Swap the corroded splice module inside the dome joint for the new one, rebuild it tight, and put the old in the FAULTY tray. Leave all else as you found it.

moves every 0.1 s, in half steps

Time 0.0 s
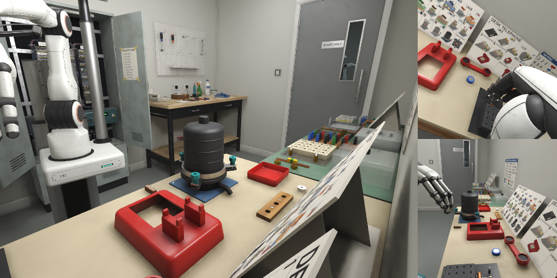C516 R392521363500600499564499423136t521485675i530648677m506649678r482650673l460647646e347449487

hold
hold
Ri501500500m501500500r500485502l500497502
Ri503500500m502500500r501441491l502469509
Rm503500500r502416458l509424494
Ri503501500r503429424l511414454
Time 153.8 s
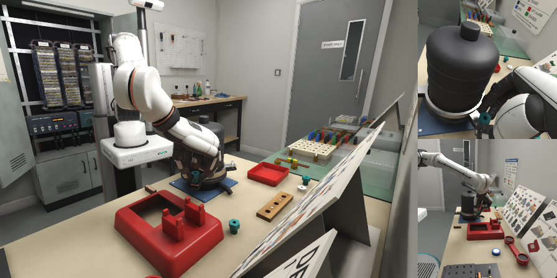C516 R490564391492597523595500533019t522547677i534587678m509587678r486558582l470558574e426476453

Rt500499500i500501500m500501500
R499498502502504501500t500498500i500502500m500502500r500500501
R496498503500532500500t500498500i500502500m500502500
R494498503500566500500t500497500i500503500m500504500
R491496504500586500500i500501500m500502500
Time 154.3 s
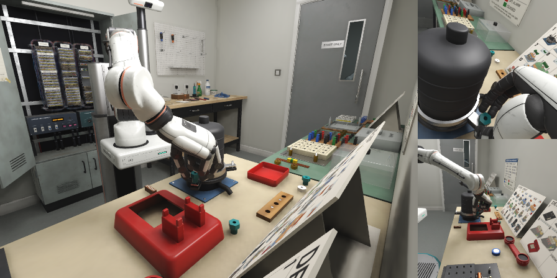C516 R489564391499596527600501501026t522543677i534591678m509591678r486557584l469557576e422471457

R491498504497592501500t500497500i500501500m500502500r500499503l501500502
R493498505497590501500t499503500i500499500m500498500r500500510l501498509
R494498506496584500500t499506500i500496500m500495500
R494498506496574500500
R494498506497566501500t500505500i500496500m500495500
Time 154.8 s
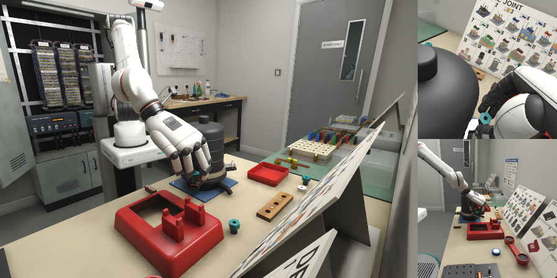C516 R489564391518596520573501432020t521547677i534587678m509589678r486557594l470555584e414456480

R495498504497550501500t500500499i500496500m500500499
Rt501504499i500499500m500498499
Rt501509497i499497499m500495498r499500497l500501497
Rt502514496i499495498m500493498r499500496l501501496
R499498502499484502500t501511497i499496498m500495498r500500496
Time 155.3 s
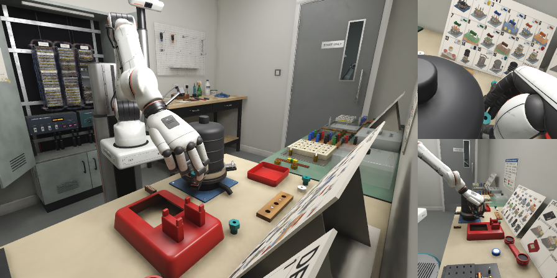C516 R489564391520597516562500422017t521549676i534587678m509587678r486557591l470556581e413453486

R500498500500460500500i499495498r500500496l501501496
R502498496501442498500r500500496
R502496496501432498500i499495499r500501496l501501497
R504496497501422498500t501511497m499495498r500501496l500501497
R504496497501414498500t501513496i499494498m499494498r500501496l500501497
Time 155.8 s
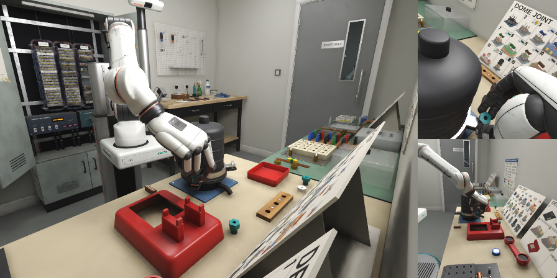C516 R489564391507597524596500472017t522549676i534587678m509587677r486558585l470558576e417460471

R505498498503410499500t501514496i499493498r500501496l500501497
R507496499503412499500m500494498r500501496l500501497
R504496500504422500500t500509498i499496499m500496499r500500498l500500499
R504498502504454500500t500502500i500499500m500499500r500500501l500500501
Rt500499500i500501500m500501500r500499503
